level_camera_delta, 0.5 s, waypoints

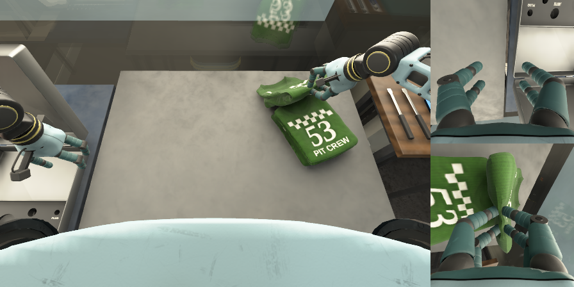R 308 491 433, -19 89 42, -35 -46 81, 0, tips 19 -10 128, 19 6 127, -19 9 128, -19 -8 128. L -376 486 194, -8 100 0, -100 -8 0, 63, tips 19 40 131, 19 -40 131, -19 -40 131, -19 40 131. Base. Head 0 64. Camera 658, 0 90 43, 100 0 0

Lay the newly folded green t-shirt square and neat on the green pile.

R512513474508500503500t500525484i500467474m500463471r500536471 L500500500500500500501t500500500i500500500m500500500r500500500 B500500500
